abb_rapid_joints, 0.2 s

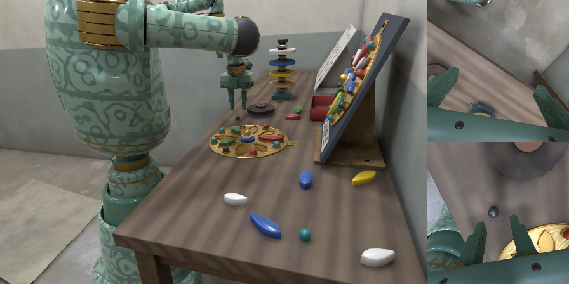R joints 89 -8 -101 82 -128 96 -1, 395 115 57, 0 0 -100, 90 -43 0, 35. L joints 113 85 -93 132 137 -118 88, 353 359 221, 1 0 -100, 0 100 0, 110. Torso joints 283. Base. Camera 281 -929 388, 1 91 -41, 100 -5 -8
T_ROB_R: MoveAbsJ [89.1,-8.3,-100.6,82.5,-128.3,95.8,-1.2], vmax, fine, tool0;
T_ROB_R: g_MoveTo 34.7;
T_ROB_L: MoveAbsJ [112.8,84.9,-93.3,132.1,136.9,-118.4,87.6], vmax, fine, tool0;
T_ROB_L: g_MoveTo 110.0;
Set_torso [283.3];
Set_base [0.0,0.0,0.0];

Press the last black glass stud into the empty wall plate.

T_ROB_R: MoveAbsJ [87.9,-9.6,-101.2,81.1,-128.9,94.9,-0.6], vmax, fine, tool0;
T_ROB_L: MoveAbsJ [112.8,84.9,-93.3,132.1,136.8,-118.4,87.6], vmax, fine, tool0;
